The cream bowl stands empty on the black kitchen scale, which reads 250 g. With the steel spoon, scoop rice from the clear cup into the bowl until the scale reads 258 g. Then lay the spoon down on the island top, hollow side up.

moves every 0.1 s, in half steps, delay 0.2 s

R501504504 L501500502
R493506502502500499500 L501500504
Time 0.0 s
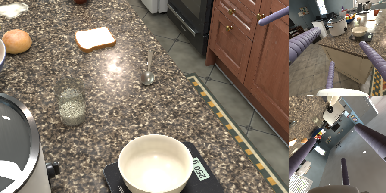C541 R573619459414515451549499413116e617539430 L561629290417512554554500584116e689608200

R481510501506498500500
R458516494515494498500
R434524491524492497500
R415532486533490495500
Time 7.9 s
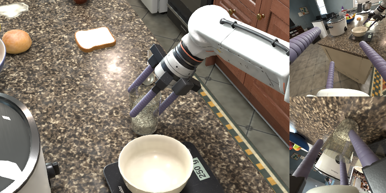C541 R499670432442582496581558506078e583596358 L561629290417512554554500584116e689608200

hold
hold
R499504502498500499525
hold
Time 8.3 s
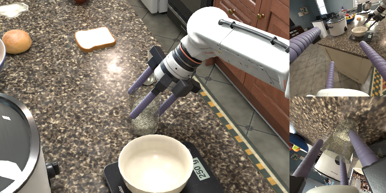C541 R499671432443582496582557507078e583595358 L561629290417512554554500584116e689608200

R499504502500500500500
hold
hold
hold
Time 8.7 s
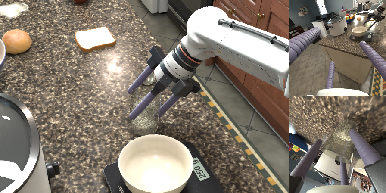C541 R499671432443582496582557506103e583595358 L561629290417512554554500584116e689608200

hold
R505492504
R512478503
R522458504
R529440506500498500497e536460461
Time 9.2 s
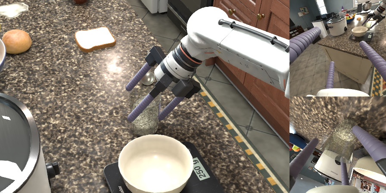C541 R500669432443582496582557506103e584593358 L561629290417512554554500584116e689608200

R529440517501488498500e528460477
R520456531501476496490e510462507
R508480550504460495500e489468545
R498498564504446495493e475478572
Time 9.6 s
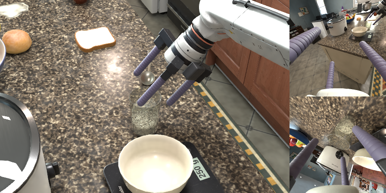C541 R505657434444582493581557512094e585585361 L561629290417512554554500584116e689608200

R495508569504440495500e470496581
R495510567506438493492e474504582
R496514565506438493500e480506584
R496518565506440495500e484514583
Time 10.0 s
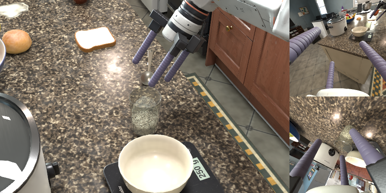C541 R505656447454585475572552546081e576585386 L561629291417512554554500584116e689608200

R498532564506442495492
R498548558504446495500
R496556551504448495493
R495558546505454497500e497542545
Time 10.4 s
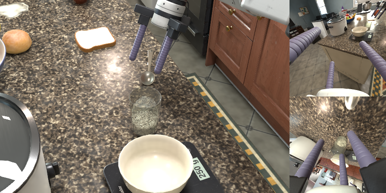C541 R505661461473588462546547576070e573592412 L561629290417512554554500584116e689608200

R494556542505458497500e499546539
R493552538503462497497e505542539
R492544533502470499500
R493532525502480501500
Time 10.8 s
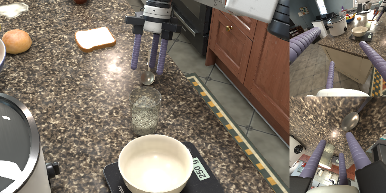C541 R505672469489590458521543588063e574602427 L561629290417512554554500584116e689608200

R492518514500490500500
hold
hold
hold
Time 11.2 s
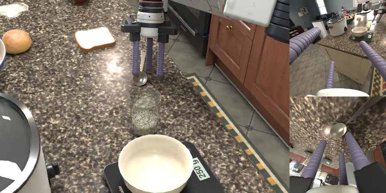C541 R505678474497591458507542590060e577611439 L561629290417512554554500584116e689608200

R490504505504508499500
R485506508509518498500
R481504509516530496500
R476506512521542492500
